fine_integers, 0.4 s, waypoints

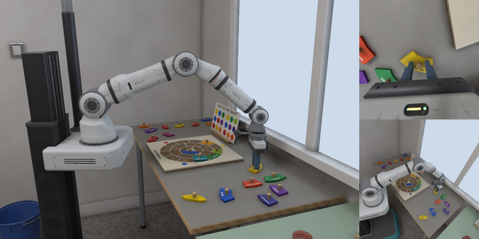R 729 41 21, -1 0 -100, -7 100 0, 30. Base. Camera 482 -1238 575, -6 96 -26, 100 6 -2
72881,4071,2141,1065,-31317,-12,3023,0,0,0

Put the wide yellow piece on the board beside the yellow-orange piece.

72928,4076,2065,1064,-31320,-13,23,2,0,0
